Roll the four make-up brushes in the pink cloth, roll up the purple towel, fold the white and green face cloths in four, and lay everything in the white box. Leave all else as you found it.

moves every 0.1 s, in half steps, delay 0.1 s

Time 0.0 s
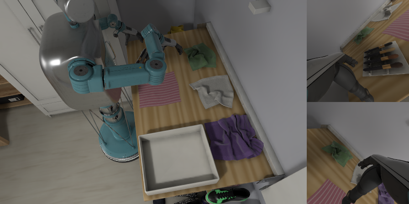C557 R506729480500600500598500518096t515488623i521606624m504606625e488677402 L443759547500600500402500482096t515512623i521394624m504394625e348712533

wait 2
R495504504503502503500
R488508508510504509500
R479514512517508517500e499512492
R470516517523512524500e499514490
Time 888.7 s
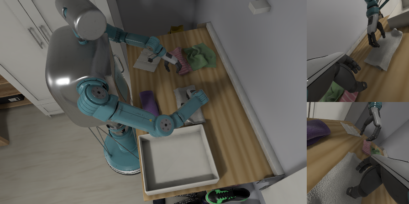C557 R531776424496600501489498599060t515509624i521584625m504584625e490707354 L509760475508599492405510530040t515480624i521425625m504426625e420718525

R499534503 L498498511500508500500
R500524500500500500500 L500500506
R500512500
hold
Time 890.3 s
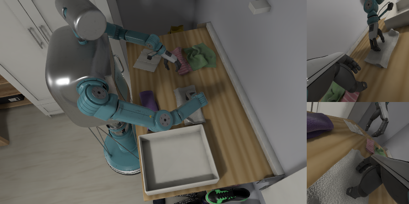C557 R531782425496600501488498599060t515509624i521584625m504584625e489709358 L508759477508599492406510533040t515480624i521425625m504426625e420716527

R499506498
hold
R499508498
Ri500501500
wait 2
Rt499501501
Rm499501501
Rt499502501
hold
Ri500499500m500499500
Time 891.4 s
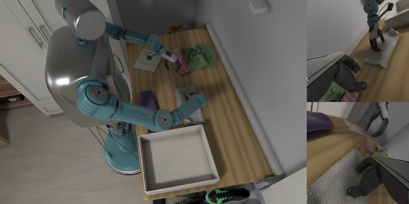C557 R531783425496600501488498599059t515509625i521583625m504583625e489709358 L508759477508599492406510533040t515480624i521425625m504426625e420716527

R499506498t500501499i500497500
Rt500509499i500492500m500496499
R499506498t501517498i500488499m500493499
Rt501520498i500486499m500491499
R499506498502500499500t501519497i500487498m500491499
Ri500490499m500491500
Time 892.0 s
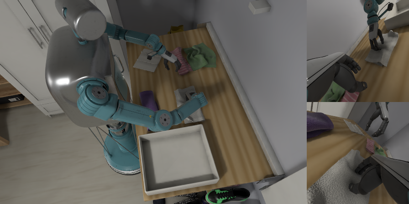C557 R531783425496600502488498599027t516529622i521568624m504573624e489709358 L508759477508599492406510533040t515480624i521425625m504426625e420716527

Rt500504499i500494499
R499506498t500499500i500498500
R499506498501500502500t499496501i500501500m500500501
R499506496t499494502i500504501m500502501
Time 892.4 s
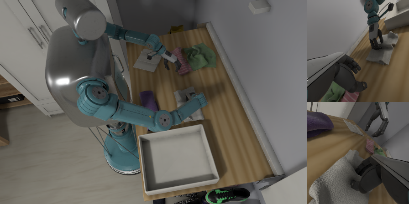C557 R531783425496600503488497599023t516529622i521566624m504569624e488709359 L508759477508599492406510533040t515480624i521425625m504426625e420716527

R499508496t499492502i500507501m500503501
Rt499494502i500504502m500501501
R499508496500500500500t499494502i500503501m500501501
R499508496t499498501i500500501m500499501
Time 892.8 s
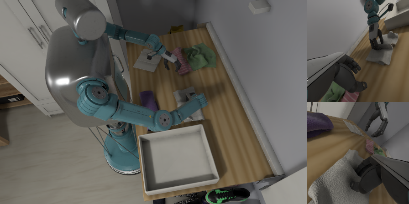C557 R531783425496600503488496599028t516526624i521570625m504570625e488709358 L508759477508599492406510533040t515480624i521425625m504426625e420716527

R499508496t500502500i500498499
R499508496t500509498i500493498m500497499
Rt501514497i500491498m500496499
R499506496t501511498i500494499
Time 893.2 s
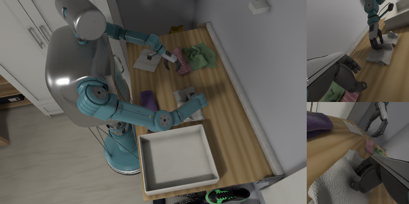C557 R531783425496600503488496599017t516534623i521564624m504567624e488709358 L508759477508599492406510533040t515480624i521425625m504426625e420716527

R499506496501500502500t500505499
R499506496t500501500i500498500
Rt500498500i500499500
Rt500497501i500500501m500500501
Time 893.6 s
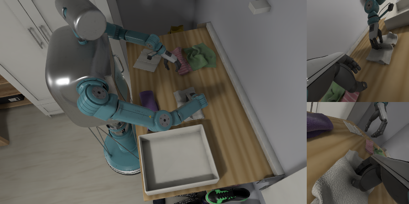C557 R531783425496600504488495599018t516532623i521564625m504566625e488709358 L508759477508599492406510533040t515480624i521425625m504426625e420716527

hold
Rt500497501i500501500
Ri500501500
hold
R499506496500500500500t499497501
R499504496502500499500i500502500
Rt500504499i500497499m500498499
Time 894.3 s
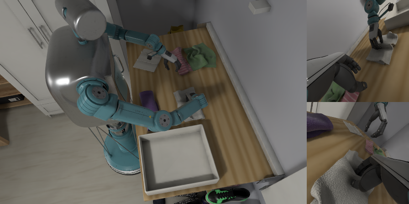C557 R531783425496600505488494599019t515531624i521565625m504566625e488710358 L508759477508599492406510533040t515480624i521425625m504426625e420716527

R499506496503500501500t501512497i499492498m500496499
Rt501517495i499489497m500494498
R497504499
Ri500492498m500495499
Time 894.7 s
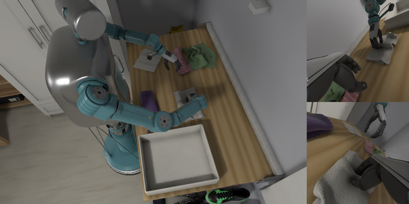C557 R531783425496600506488493599010t515537622i520561624m504564624e488710358 L508759477508599492406510533040t515480624i521425625m504426625e420716527

Rt502512496i500491498m500495499
hold
Rt502513495i500491497m500494498
Ri500491497
Rt501514495
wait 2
R499494498i499491497
R499484498
R501472497499500498500
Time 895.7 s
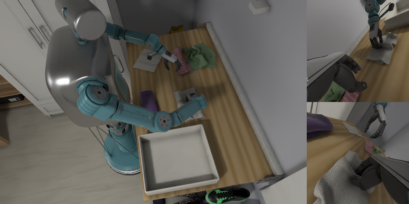C557 R531781425495600506488494599008t515538623i520560624m504562624e488710356 L509759477508599492406510533040t515480624i521425625m504426625e420716527

R502462499i500490497
R502456499499502498500
R500456500497502499500
R499456498m501495498
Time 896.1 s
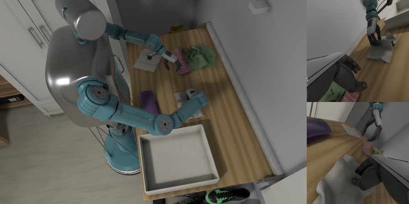C557 R531774424497600505489494599008t515538623i521560624m504562624e489708351 L509759477508599492406510533040t515480624i521425625m504426625e420716527

R501456497499502498500t502514495
R501456497
R499456498500504500500
R499456498500506500500
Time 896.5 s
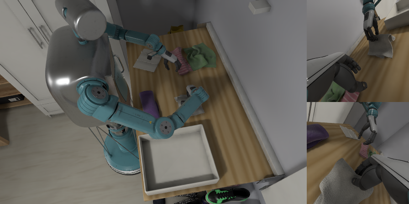C557 R531765424498600505490495599008t516538623i521560624m505562624e490705346 L509759477508599492406510533040t515480624i521425625m504426625e420716527

R501456497500506500500
R501454497502508499500
R501456496502510499500e508480476
R501456496499510498500e506480476
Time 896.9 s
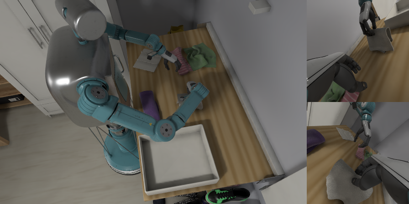C557 R531755423499600505495495600008t515538623i521560624m505562624e491702341 L509759477508599492406510533040t515480624i521425625m504426625e420716527

R501458496500510500500e506482481
R501464497500508500500e503488486
R501474497500506500500
R500486500500504500500
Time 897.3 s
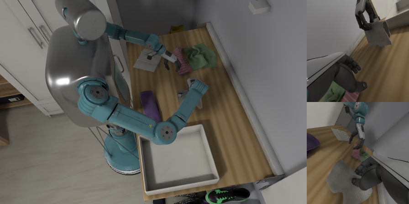C557 R532747423500600505502495600008t515538623i521560624m505562624e492699338 L508759477508599492406510533040t515480624i521425625m504426625e420716527

hold
hold
Rm500494498
hold
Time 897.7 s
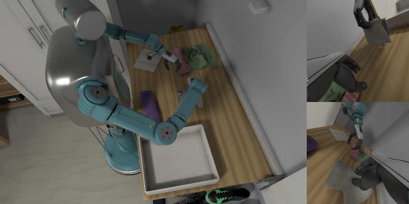C557 R532746423500600505503495600008t515538623i521560624m505562624e492699338 L509759477508599492406510533040t515480624i521425625m504426625e420716527

hold
hold
hold
hold
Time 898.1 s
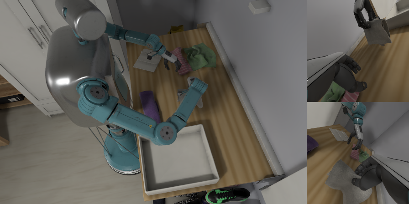C557 R531746423500600505503495600008t515538623i521560624m505561624e492699338 L509759477508599492406510533040t515480624i521425625m504426625e420716527

Ri499490497
hold
hold
hold
